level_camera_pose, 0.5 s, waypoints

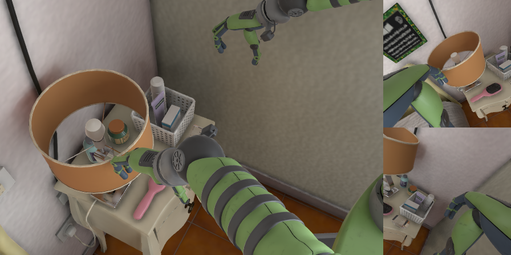R 117 848 775, -1 100 2, -88 -2 48, 80, tips 15 -9 144, 23 86 144, 6 87 144. L -81 796 367, 0 100 0, 89 0 -46, 118, tips 15 27 141, 23 -110 144, 6 -110 144. Camera 1161, -1 84 54, 100 1 0
R529712444499600502412498548080t500500500i500500500m500500500 L480699342500600500589500454118t500500500i500500500m500500500

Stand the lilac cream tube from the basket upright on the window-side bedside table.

R496725439493600505415492553048t500512501i500477500m500476500
